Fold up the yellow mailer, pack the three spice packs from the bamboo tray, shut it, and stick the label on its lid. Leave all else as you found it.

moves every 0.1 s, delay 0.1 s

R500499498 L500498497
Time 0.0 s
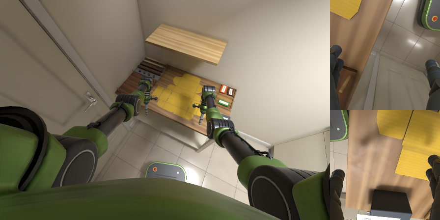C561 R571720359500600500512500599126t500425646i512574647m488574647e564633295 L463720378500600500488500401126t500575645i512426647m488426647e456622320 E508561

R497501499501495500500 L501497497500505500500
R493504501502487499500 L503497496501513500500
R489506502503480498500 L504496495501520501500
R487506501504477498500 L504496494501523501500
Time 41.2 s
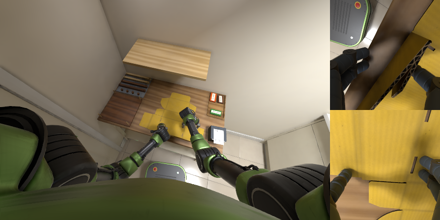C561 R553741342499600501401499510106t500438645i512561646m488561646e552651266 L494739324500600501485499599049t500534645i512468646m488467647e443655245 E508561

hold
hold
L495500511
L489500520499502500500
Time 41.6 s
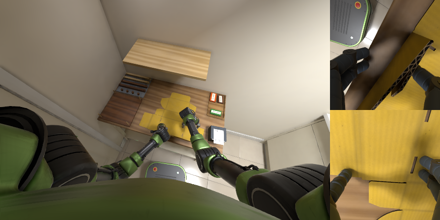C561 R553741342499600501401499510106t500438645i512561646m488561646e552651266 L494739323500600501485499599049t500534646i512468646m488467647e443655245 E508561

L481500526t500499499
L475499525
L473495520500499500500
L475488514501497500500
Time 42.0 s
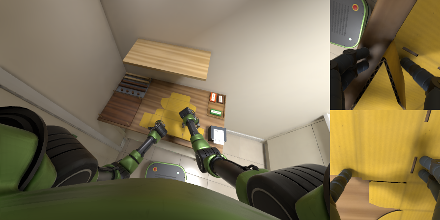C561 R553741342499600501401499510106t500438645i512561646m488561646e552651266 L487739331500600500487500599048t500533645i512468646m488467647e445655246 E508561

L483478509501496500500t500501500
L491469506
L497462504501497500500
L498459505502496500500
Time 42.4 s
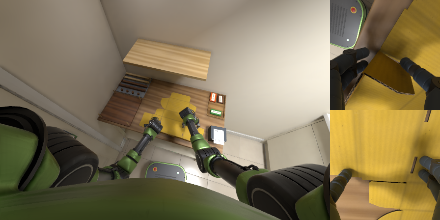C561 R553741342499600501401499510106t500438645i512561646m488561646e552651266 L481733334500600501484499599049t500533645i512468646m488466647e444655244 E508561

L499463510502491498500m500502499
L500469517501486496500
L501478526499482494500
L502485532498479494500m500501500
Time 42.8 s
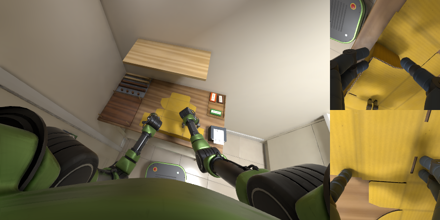C561 R553741342499600501401499510106t500438645i512561646m488561646e552651266 L481720337503600503475498597049t500534645i512468646m488467646e444655243 E508561

L503492537497478493500
L503498538497478493500
L503504538498478493500
L503509537498478493500m500499500
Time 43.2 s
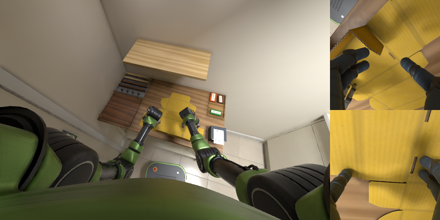C561 R553741342499600501401499510106t500438645i512561646m488561646e552651266 L481716348511599502452504587049t500534645i512468646m488468646e449655253 E508561

L503513536499477493500
L503516535499477493500
L503518533499477494500
L503519532499478494500
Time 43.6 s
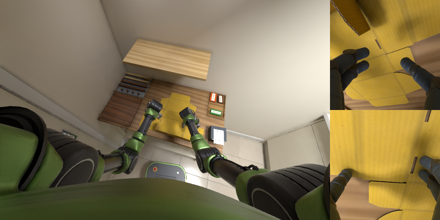C561 R553741341499600501401499510106t500438645i512561646m488561646e552651266 L482720360518598504431510571049t500534645i512468646m488467646e454654266 E508561

L503520531499478493500
L503520530499478493500
L503521528499478493500
L503522524499479494500
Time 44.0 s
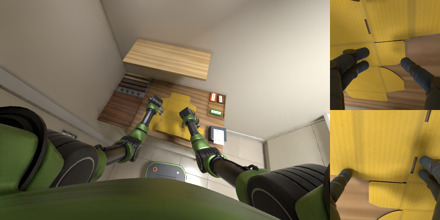C561 R553741341499600501401499510106t500438645i512561646m488561646e552651266 L483727371525596508416518551049t500534645i512468646m488467646e457650278 E508561

L503525516499485496500
L504526508500491497500
L504523502
L503517500
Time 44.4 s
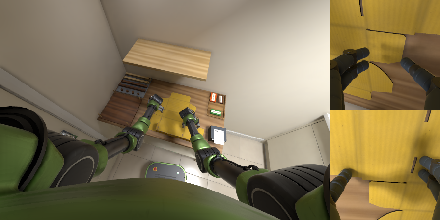C561 R553741341499600500401499510106t500438645i512561646m488561646e552651265 L484735378529595512409523533049t500534645i512468646m488467646e460646289 E508561

L502510499
hold
hold
Lt500502501
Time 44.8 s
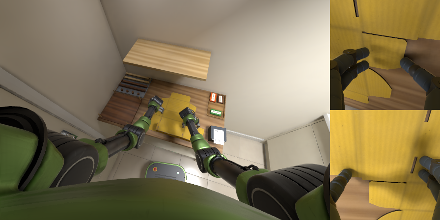C561 R553741342499600501401499510106t500438645i512561646m488561646e552651266 L484739378529595514408523532048t500533645i512468646m488467646e461645291 E508561

hold
hold
L505503498
L508503497t500503501
L511504497
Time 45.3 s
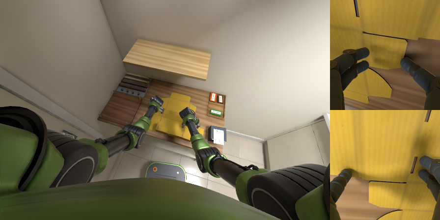C561 R553741342499600501401499510106t500438645i512561646m488561646e552651266 L485739378528595514408523532049t500534645i512468646m488467646e461645291 E508561

L511504496t500501501
hold
Lt500498501
L504505498t500496501
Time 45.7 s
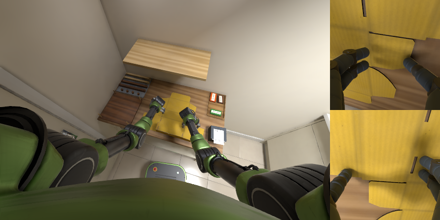C561 R553741342499600501401499510106t500438645i512561646m488561646e552651266 L487738378528595514408522532054t500538646i512468646m488467646e462645291 E508561

Lt500495500
Lt500494500
Lt500493500
Lt500492500
Lt500491500
L503503498498501498500t500490500
L504498498498501496500
L504491497497502493500t500489499
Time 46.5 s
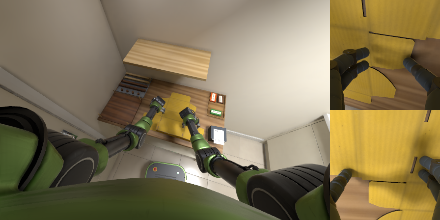C561 R554741342499600501401499510106t500438645i512561646m488561646e552651266 L487738378527595514408522532053t500538646i512468646m488467646e462645291 E508561

L504483497496503489500t500488499
L506475497495503485500t500486498
L509472496494504483500t500484497
L512473495494504482500t500483497
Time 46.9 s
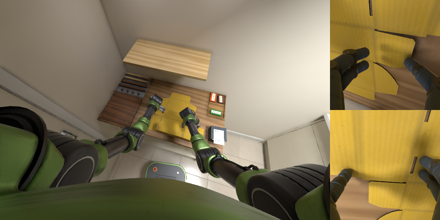C561 R554740341499600500401499510106t500438645i512560646m488561646e552651265 L487734377537593510411531533055t500540647i512468646m488467646e460647288 E508561

L514478494495504483500t500482497
L514485494496503486500t500481497
L513494494t500482497
hold
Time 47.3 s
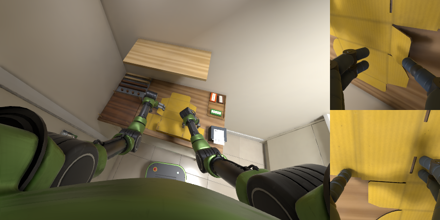C561 R554741341499600501401499510106t500437645i512560646m488560646e553651266 L490724377552585505419547535049t500534645i512468646m488467646e457648286 E508561

hold
L504506496498501498500t500503502
L502505497t500509504
Lt500513505
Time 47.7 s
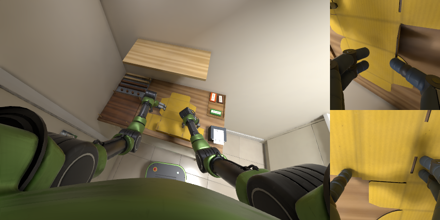C561 R553741342499600501401499510106t500438645i512561646m488561646e552651266 L491723376555583504421551535031t500516641i512468646m488467646e456648286 E508561

L501505498t500517505
L494506501499500501500t500519505
L485508505500500502500t500520504
L480519508501499504500t500518503
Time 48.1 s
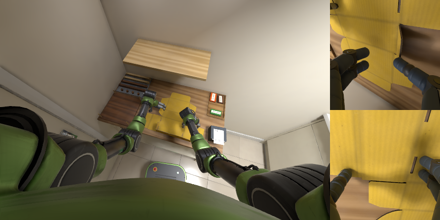C561 R554741342499600501401499510106t500438645i512560646m488561646e552651266 L489723377554584503421550535045t500529645i512468646m488467646e456648287 E508561

L478529509502499507500t500510501
L482533506503498509500t500499499
L491532502503498509500t500494499
L504522499503498507500t500493499
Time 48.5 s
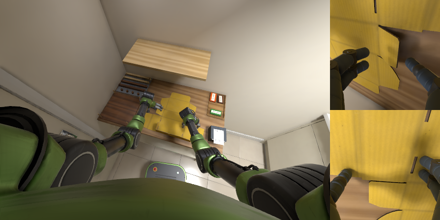C561 R553740341499600500401499510106t500438645i512561646m488561646e552651265 L482731378549587505417545534057t500541646i512468646m488467646e455646289 E508561

L514512496502499506500
L521499494501499504500
L524489493t500499500
L526480492
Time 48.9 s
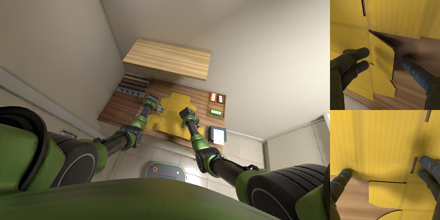C561 R553741341499600500401499510106t500438645i512561646m488561646e552651265 L485737378542590508414538534050t500535646i512468646m488467646e458646290 E508561

L527474491500500499500
L531474491499501498500
L536479489499501497500t500499500
L539490488
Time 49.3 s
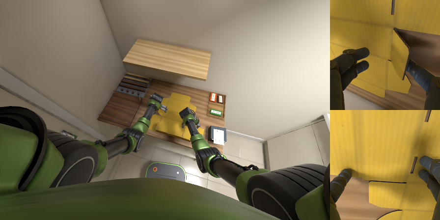C561 R553741341499600500401499510106t500438645i512561646m488561646e552651266 L494729375542590508414538534050t500535646i512468646m488467646e460647286 E508561

L541500488499501498500
L537509489499501498500
L531516491t500498499
L522519493
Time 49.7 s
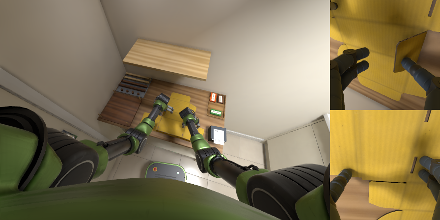C561 R553741341499600500401499510106t500438645i512561646m488561646e552651266 L507727371545589507415540534051t500535646i512468646m488467646e464647286 E508561

L516516495t500498499
L504503499500499500500t500498500
L492487503500499501500
L479475507t500499501
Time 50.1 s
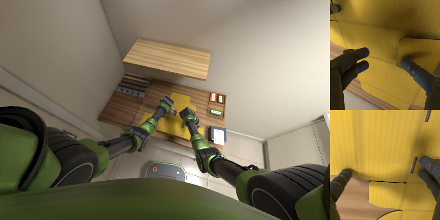C561 R553741341499600500401499510106t500438645i512561646m488561646e552651265 L513732369545589506415541534049t500533645i512468646m488467646e467645288 E508561

L471469509500500501500t500500501
L466469510t500501501
L462472511t500501500
L456481506499500502500t500501500
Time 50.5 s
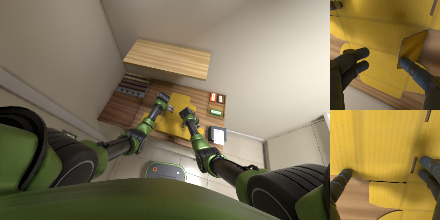C561 R553741341499600500401499510106t500438645i512561646m488561646e552651266 L503722372544589507415540534048t500533646i512468646m488467646e461648284 E508561

L450491500498500504500
L446502490496499506500
L443510482495499508500
L442516476495499508500
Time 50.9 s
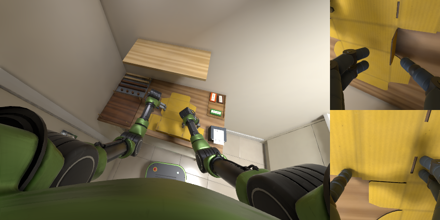C561 R553741341499600500401499510106t500438645i512561646m488561646e552651266 L488718372541591505413538533049t500533646i512468646m488467646e457649282 E508561

L442518473495499508500
L443519472495499508500
L445520472495500509500
L451523474495500509500
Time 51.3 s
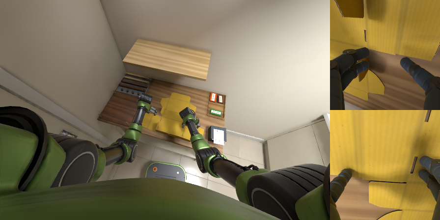C561 R553741341499600501401499510106t500438645i512561646m488561646e552651266 L468724363533594500410532530049t500533646i512468646m488467646e452652274 E508561

L460525477495500508500
L475528483496500506500
L489527491
L499524496499500502500
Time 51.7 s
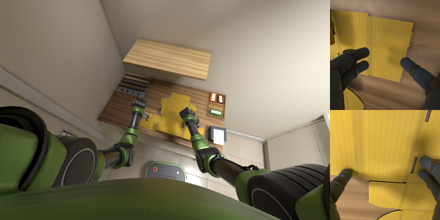C561 R553741341499600501401499510106t500438645i512561646m488561646e552651266 L453732355525597494407525528049t500533646i512468646m488467646e450653270 E508561

L503518499
L503511500
hold
hold
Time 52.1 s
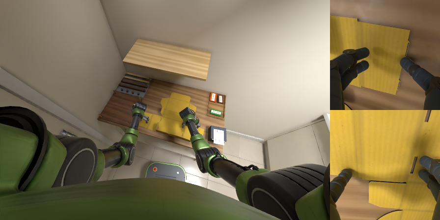C561 R553741342499600501401499510106t500438645i512561646m488561646e552651266 L452739354523597494407524528048t500533645i512468646m488467646e450653271 E508561

Lt500502500
hold
hold
L505503498
L509502497t500503501
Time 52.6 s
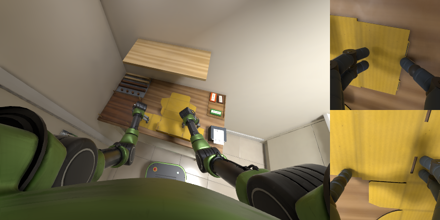C561 R553741342499600501401499510106t500438645i512561646m488561646e552651266 L453739354522597494407523528048t500533645i512468646m488467646e450653272 E508561

L511502497
L512503497
Lt500498501
hold
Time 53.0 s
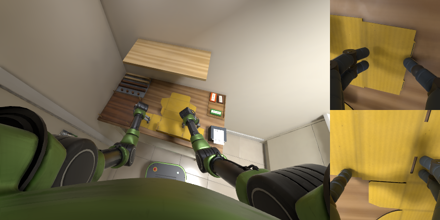C561 R554741342499600501401499510106t500438645i512561646m488561646e552651266 L455738354522597494407522528054t500538645i512468646m488467646e450653271 E508561

Lt500495500
L504505498t500493500
Lt500492500
Lt500491500
hold
Lt500490499
L504502498498500497500t500489499
L504498498498500495500t500488499
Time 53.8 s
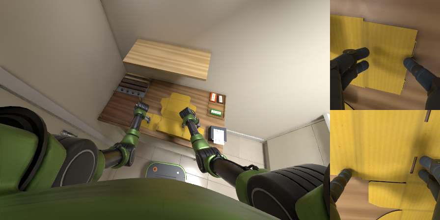C561 R554741342499600501401499510106t500438645i512560646m488561646e552651266 L455738353521598495406522528054t500538646i512468646m488467646e451653271 E508561

L505491498497500493500t500487499
L505484498497500491500t500486499
L506478499496500488500t500485498
L508474498496500486500t500483498
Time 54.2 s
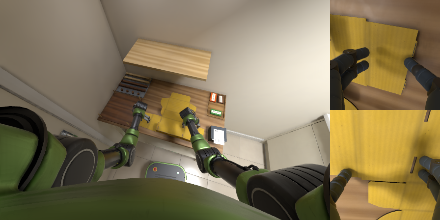C561 R554740341499600500401499510106t500437645i512560646m488561646e553651265 L456736353526596492408527527055t500540646i512468646m488467646e450653270 E508561

L511473497495500484500t500482497
L514473496495500483500t500481497
L516477496495501482500t500480497
L517482495495501484500t500480497
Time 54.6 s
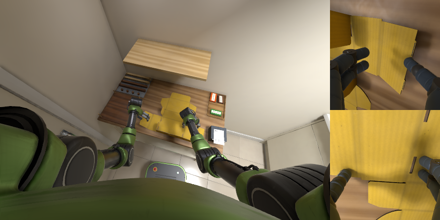C561 R554741341499600501400499510106t500437645i512560646m488560646e553651265 L457727352540591489413542525054t500539646i512468646m488467646e449653270 E508561

L516489496496501487500t500481497
L513496496
Lt500496500
L505501499499500497500t500503501
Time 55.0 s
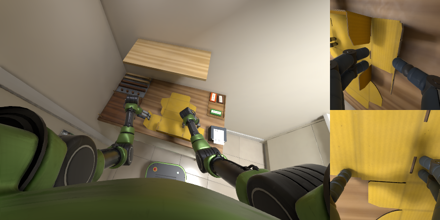C561 R554741342499600501400499510106t500437645i512560646m488561646e552651266 L461721351552584485419554524034t500519642i512468646m488467646e448653271 E508561

L503501500t500508502
Lt500511503
L502502500t500513503
L496501502t500514503
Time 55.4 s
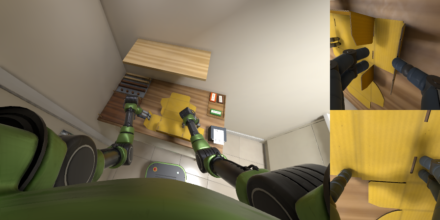C561 R554741342499600501400499510106t500437645i512560646m488561646e552651266 L461720351554583485420556523036t500521643i512468646m488467646e448653271 E508561

L488502504t500514503
L480513507t500512503
L475526509500500501500
L475536508t500499500
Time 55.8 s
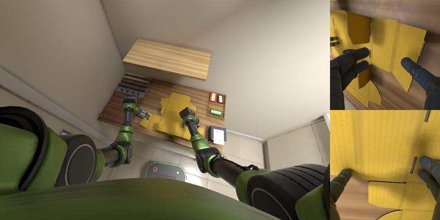C561 R553740341499600501400499510106t500437645i512560646m488561646e552651265 L456723353554583484421556523052t500537646i512468646m488467646e446652273 E508561

L481539506501500502500
L495531501501500503500t500496499
L510520497502500504500
L523509493502500504500
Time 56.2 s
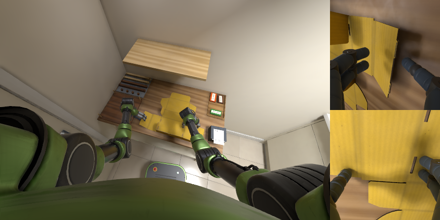C561 R554741341499600500400499510106t500437645i512560646m488561646e552651265 L451734354552584485420555524050t500535646i512468646m488467646e446651277 E508561

L531503490501500503500
L534500490501500503500
L533498490
L527493492501500501500
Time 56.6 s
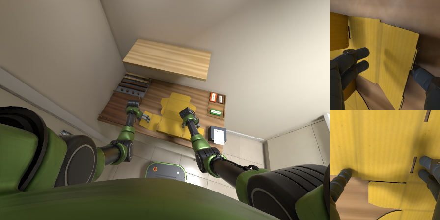C561 R553741342499600501400499510106t500437645i512560646m488561646e552651266 L459736352549586486418551524050t500534646i512468646m488467646e448652274 E508561

L520486494502500500500
L516478494503500500500
L515471494504500499500
L518467493505500498500
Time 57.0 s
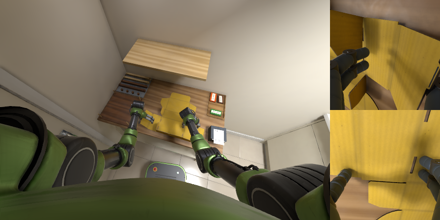C561 R553741341499600500400499510106t500437645i512560646m488561646e552651265 L466732349548587488417550526051t500535646i512468646m488467646e449653269 E508561

L523465491506500498500t500497499
L529467490505500498500
L533470488505500498500t500496499
L537476488504500498500
